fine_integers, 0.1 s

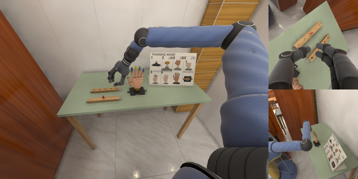R 732 -72 159, 21 50 -84, 77 45 46, 15, tips 0 -20 177, 15 18 178, -15 18 178. Base. Head -18 39. Camera 137 -33 565, 73 -24 -64, -32 -95 0
73206,-7243,15932,-13678,-26324,-8773,1499,0,-1950,17679,1517,1794,17812,-1517,1804,17781,0,0,0,-3225,6853

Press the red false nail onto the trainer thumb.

72714,-3008,12804,-13778,-25893,-8737,1553,0,-1947,17685,1517,1728,17831,-1517,1789,17785,0,6,2,-3203,6849
